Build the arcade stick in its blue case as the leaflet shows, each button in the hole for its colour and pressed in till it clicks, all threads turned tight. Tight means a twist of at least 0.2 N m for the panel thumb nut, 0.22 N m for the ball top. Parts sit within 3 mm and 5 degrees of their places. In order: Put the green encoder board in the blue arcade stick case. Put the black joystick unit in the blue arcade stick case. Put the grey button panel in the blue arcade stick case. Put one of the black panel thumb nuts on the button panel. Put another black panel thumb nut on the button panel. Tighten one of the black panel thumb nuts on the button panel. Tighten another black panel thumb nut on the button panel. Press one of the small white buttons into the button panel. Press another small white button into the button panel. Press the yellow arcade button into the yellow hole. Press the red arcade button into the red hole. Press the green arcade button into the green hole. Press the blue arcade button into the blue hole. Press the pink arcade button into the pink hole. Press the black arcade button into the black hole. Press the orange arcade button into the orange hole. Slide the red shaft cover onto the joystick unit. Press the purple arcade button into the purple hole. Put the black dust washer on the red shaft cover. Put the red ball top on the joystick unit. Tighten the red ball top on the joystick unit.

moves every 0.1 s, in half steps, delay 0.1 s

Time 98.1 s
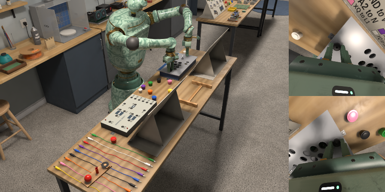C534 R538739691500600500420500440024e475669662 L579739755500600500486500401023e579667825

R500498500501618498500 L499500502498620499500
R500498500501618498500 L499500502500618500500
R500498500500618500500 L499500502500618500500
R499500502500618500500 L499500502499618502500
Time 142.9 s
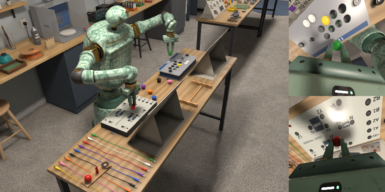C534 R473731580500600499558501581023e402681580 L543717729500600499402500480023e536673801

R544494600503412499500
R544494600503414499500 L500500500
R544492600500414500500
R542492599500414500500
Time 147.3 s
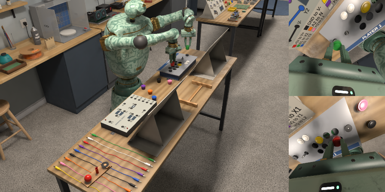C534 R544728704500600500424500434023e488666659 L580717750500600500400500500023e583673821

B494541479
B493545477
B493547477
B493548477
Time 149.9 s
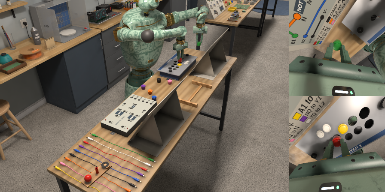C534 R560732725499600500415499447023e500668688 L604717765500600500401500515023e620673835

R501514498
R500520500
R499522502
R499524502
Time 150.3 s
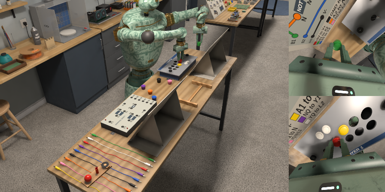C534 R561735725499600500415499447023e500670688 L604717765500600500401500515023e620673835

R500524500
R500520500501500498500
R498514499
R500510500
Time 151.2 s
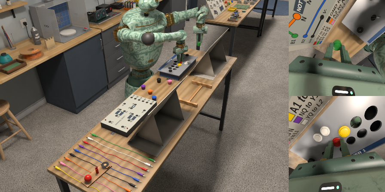C534 R561739725500600500415500447023e500673688 L604717765500600500401500515023e620673835

hold
hold
R500498500
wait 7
R500498500500500500510
R500500500500500500507
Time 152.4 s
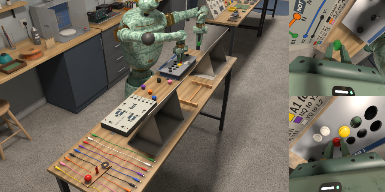C534 R561739725500600500415500447024e500673688 L604717765500600500401500515023e620673835

hold
R493488491 L487500488
R484468474 L471504471
R467466442500514500500 L451510446
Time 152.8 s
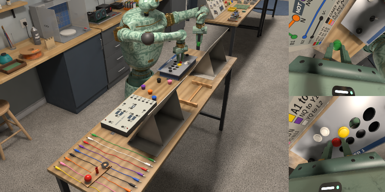C534 R560738724500600500415500447030e500672687 L603717763500600500401500515023e620673834

R451478407500534500500 L433516426
R439490387500546500500 L422520415
R437496382499544502500 L417520411
R439500383499540502500 L416520413
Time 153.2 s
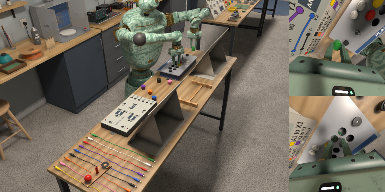C534 R549733704501600500405501469030e486669678 L588721747500600501401500515023e622669815

R438502385500538500500 L419520412
R436502384500538500500 L417522411
R437500382497538501500 L415522410
R439500383497540501500 L418522414
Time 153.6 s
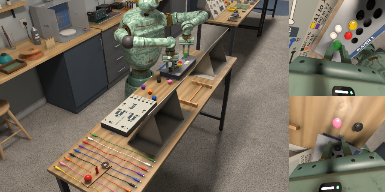C534 R536734679501600501400501498030e467669670 L571725728500600501401500515023e616668788

R439500383499540502500 L422520415
R436502384499538502500 L436522429
R438500385497538501500 L453522451
R438500385497540501500 L474516473
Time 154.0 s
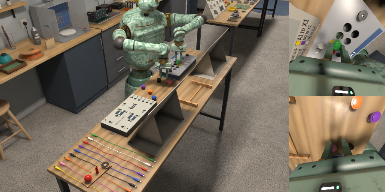C534 R522734654500600501404500527030e454670667 L556730712500600500401500515023e604669767

R438500385498538499500 L491508490
R441506390498538499500 L498502499500500500500
R447510401497540501500
R459520424497530501500
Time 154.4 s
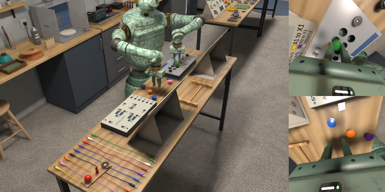C534 R509735630501600501416500554030e448673667 L553732709500600500401500515023e601671763

R476528452
R488526476
hold
hold
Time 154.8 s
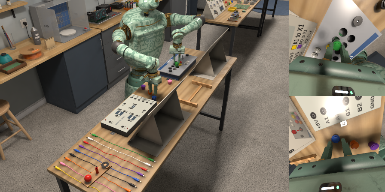C534 R504741620500600500421500561030e450676666 L553732709500600500401500515023e601671763

hold
R500498500500500500500
hold
R499500502
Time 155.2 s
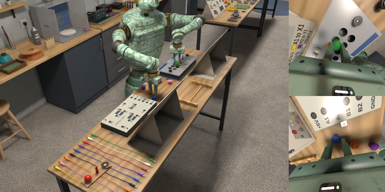C534 R505740620500600500421500561030e450676666 L553732709500600500401500515023e601671763

hold
hold
R504508501 L503502497
R506522502 L507506492
R506528500 L507514492
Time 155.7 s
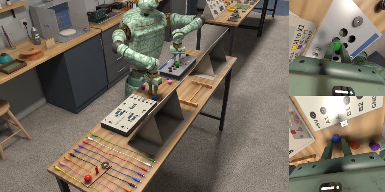C534 R505742620500600500421500561030e450677666 L554732709500600500401500515023e601671763

R504528500 L504522495
R502522501 L500524500
R501516503 L499524502
R499508502 L499522502
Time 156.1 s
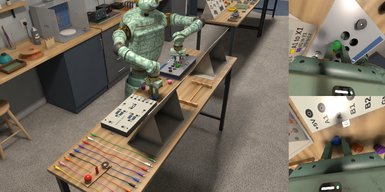C534 R506748620500600500421500561030e452680666 L555737708500600500401500515023e601674762

L499518502
L500510500
hold
L502502501
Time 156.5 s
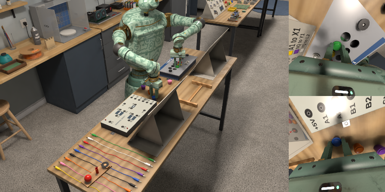C534 R506748620500600500421501561030e452681666 L555740708500600500401500515023e601676762

L502496501
L502492501
hold
hold
L499498502
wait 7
L500500500500500500510
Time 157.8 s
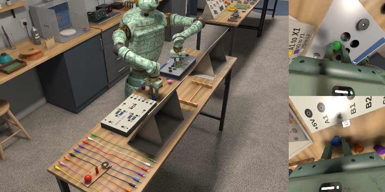C534 R506748620500600500421500561030e452681666 L555740708500600500401500515023e601676762

L500500500500500500507
L500498500
L494484489
L486466471
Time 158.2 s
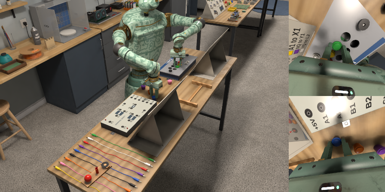C534 R506748620500600500421500561030e452681666 L555739708500600500401500515030e601676762

L475466445
L464482419
L456496405
L455502402
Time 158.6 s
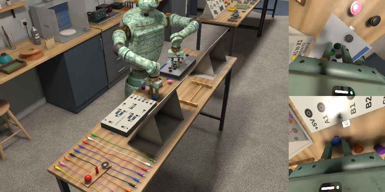C534 R506748620500600500421500561030e452681666 L548734694500600501401500515030e592674754

L455508407
L459516413
L468526434
L479532455
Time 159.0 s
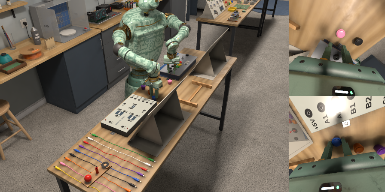C534 R506748620500600500421500561030e452681666 L540736675500600501401499515030e570679742

L490526477
hold
L501502498
hold
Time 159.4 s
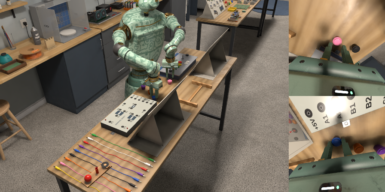C534 R506748620500600500421500561030e452681666 L538741671500600501401500515030e560683739

hold
L499514497
L498528495
L497530497
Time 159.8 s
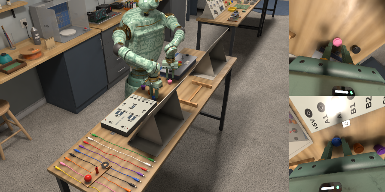C534 R506748620500600500421500561030e452681666 L538743670500600500401500515030e560684739

L499526497
L501520498
L500512500
L500504500
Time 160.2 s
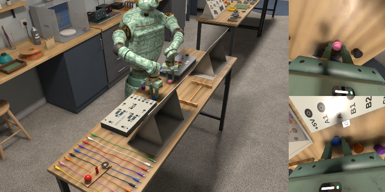C534 R506748620500600500421500561030e452681666 L537748669500600500401500515030e558687739

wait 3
L500500500
hold
L500500500498500499470
hold
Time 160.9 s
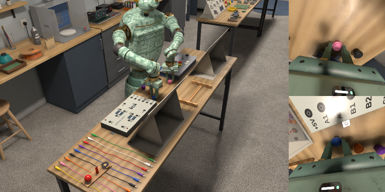C534 R506748620500600500421500561030e452681666 L537748669500600500401500515027e558688739

L499502502500500500500
hold
hold
hold
R499500502 L501476503
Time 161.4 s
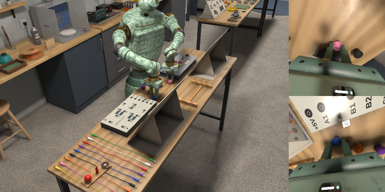C534 R506748620500600500421500561030e452681666 L537748669501600499401501515023e559687739

R499496502 L503448508
L514424529
R499496502500500500470 L525418555
L539430580e605438544
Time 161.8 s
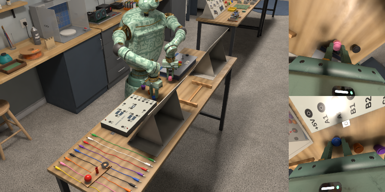C534 R506748620500600500421500561030e451680666 L538738672501600499401501515023e565682740

L545452598
L549468608
R499494502 L551476609
R502472505 L551480611
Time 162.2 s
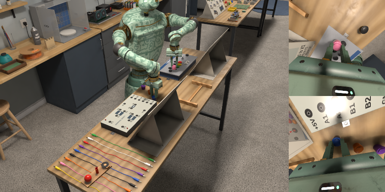C534 R506748620500600500421500561023e452680666 L548727691500600498401501515023e588670752

R507450516 L551480611
R524444548 L551480611
R540450578 L551482611
R549464599 L552482611
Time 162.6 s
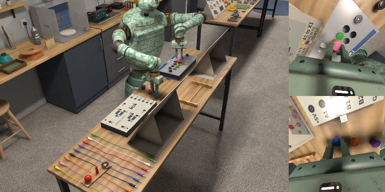C534 R508739625500600499421501561023e450675666 L559723714500600498401500515023e606665770

R553474610 L551482609
R556480613 L547486603
R556480613 L542492590
R556482613503500499500 L532504566
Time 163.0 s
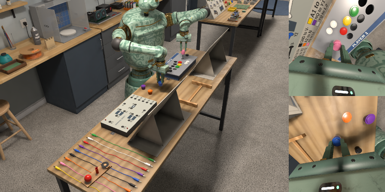C534 R519733647500600499421501561023e451671667 L570719737500600498401500515023e616663792

R555482610 L520514542
R555482610 L509512521
R556480613
R556480613
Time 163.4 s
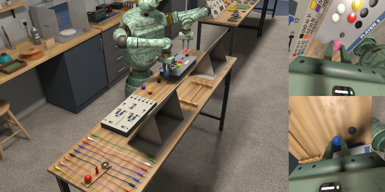C534 R531729670500600499421501561023e460668668 L574721747500600499401500515023e620665803

R553482610503500499500 L499500502
R548492601
R541506587
R527526556
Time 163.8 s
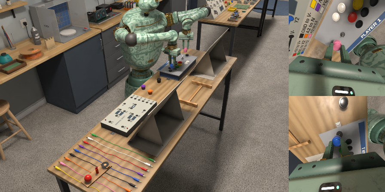C534 R543726693500600499421500561023e474667673 L574721747500600500401500515023e620665803

R513536527
R503526508
R499510502
hold
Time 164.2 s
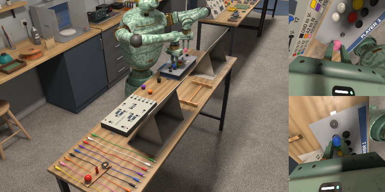C534 R547732700500600500421500561023e480670674 L574721747500600500401500515023e620665803

hold
hold
R503506499
R503512499
R503520499
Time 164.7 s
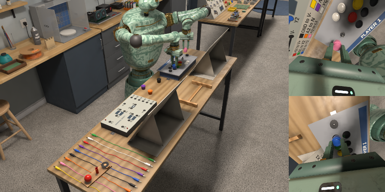C534 R547732700500600500421500561023e480671674 L574721747500600499401500515023e620665803

R500522500
R497524501
R497524501
R499520502
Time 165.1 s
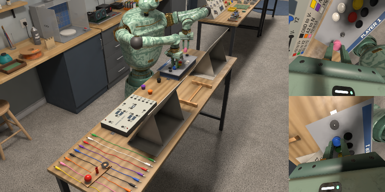C534 R547737700500600500421501561023e481673674 L575721747500600499401500515023e620665803

R499514502
R498510499
hold
R498502499
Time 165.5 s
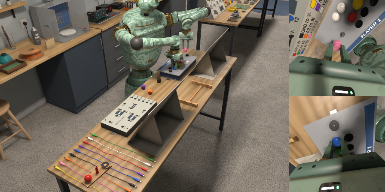C534 R547739700501600500421501561023e481675674 L574721747500600499401500515023e620665803

R498496499
R498494499
hold
hold
R499498502
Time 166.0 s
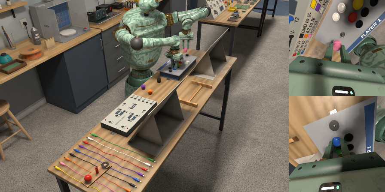C534 R547739700500600500421500561023e481675674 L575721747500600499401500515023e620665803

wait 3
R497498501500500500510
R497498501500500500507
hold
R500500500
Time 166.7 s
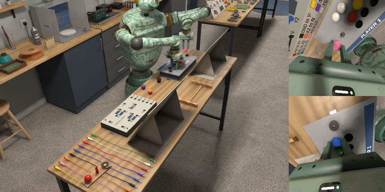C534 R547739700500600500421500561032e481675674 L574721747500600499401500515023e620665803

R500498500
R488484491
R473468481
R450470463
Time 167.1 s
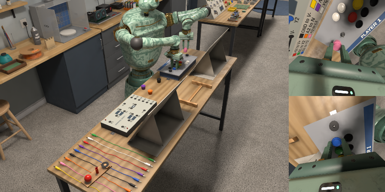C534 R546738700500600500421500561030e480674674 L575721747500600499401500515023e620665803

R428482448
R419494440
R416502436
R420510440
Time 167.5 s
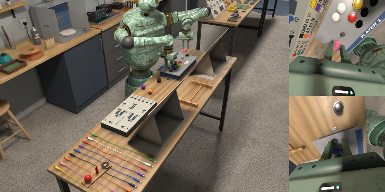C534 R533734689501600500421501561030e464671669 L574721747500600499401500515023e620665803

R428516448
R447526461
R467532476
R483524489499500502500
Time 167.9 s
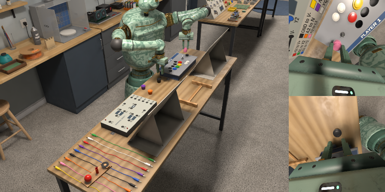C534 R518738679501600500421501561030e448673667 L574721747500600499401500515023e620665803

hold
hold
R500498500
hold
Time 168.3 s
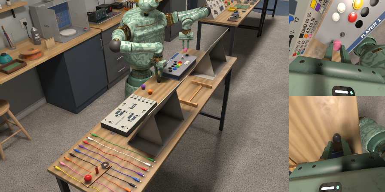C534 R516741677500600500421500561030e446674666 L574721747500600499401500515023e620665803

hold
R493486491 L484494481500498500500
R485474479 L466492461500494500500
R480474470 L447502438500490500500
R480482470 L437516425500488500500
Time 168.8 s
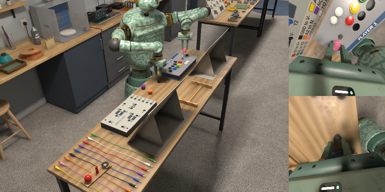C534 R515738675500600500421500561030e444673667 L571720743500600500401500513023e618663798

R486490481 L433522419500488500500
L432522417497488501500
L433522419497488501500
L437524425497488501500
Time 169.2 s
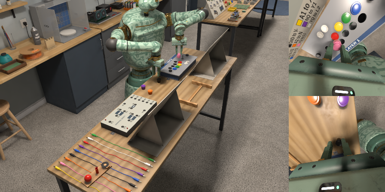C534 R512736671500600500421500561030e441671667 L557724726500600501400500504023e608662776

L451530444497490501500
L470534467
L486522486
hold
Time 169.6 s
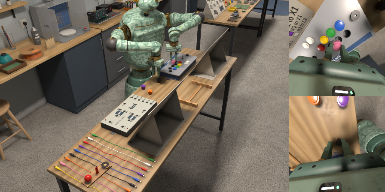C534 R512736671500600500421500561030e441671667 L547731714500600501400500498023e599665762

hold
hold
hold
L498506499
L499514497
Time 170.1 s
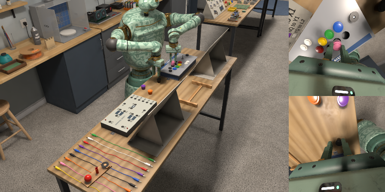C534 R512736671500600500421500561030e441671667 L547732713500600500400500498023e599666762

L499520497
L499524502
L499524502e503524497
L499524502
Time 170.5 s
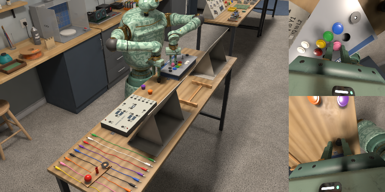C534 R512736671500600500421500561030e441671667 L546737713500600500400500498023e599669761

L499520502
L499514502
L499510502
L500508500
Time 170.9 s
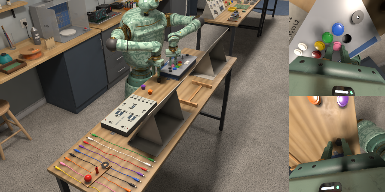C534 R512736671500600500421500561030e441671667 L546740713500600500400500498023e599672761

L500500500
L500494500
hold
hold
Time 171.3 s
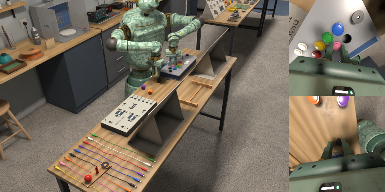C534 R512736671500600500421500561030e441672667 L546740713500600500400500498023e599672761

L499498502
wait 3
L499498502500500500510
L499498502500500500507
hold
hold
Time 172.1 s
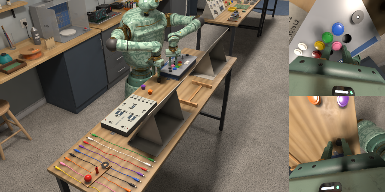C534 R512736671500600500421500561030e441671667 L546740713500600500400500498032e599672761

hold
R509502514 L512484509
R520506532 L529468518
R523518535 L555466535
